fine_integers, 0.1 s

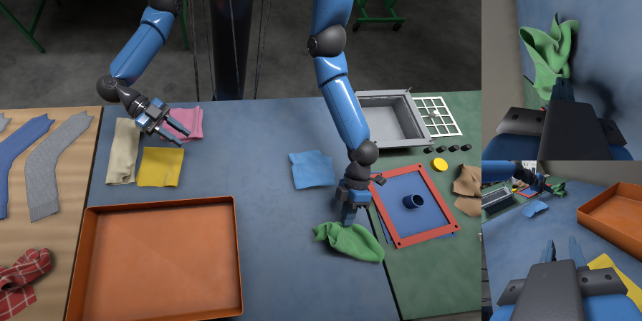R 431 -132 135, 44 82 -37, 88 -47 1, 29. L 649 380 30, 72 2 -69, -69 -2 -72, 2. Base. Camera 738 10 704, -39 5 -92, 0 100 6
43053,-13192,13490,-18991,-11402,-12888,2889,64932,37977,2957,-17702,17159,-7321,195,0,0,0

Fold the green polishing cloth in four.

43056,-13188,13490,-18991,-11402,-12887,2890,65041,37943,3224,-17708,17161,-7314,0,-1,-2,-1
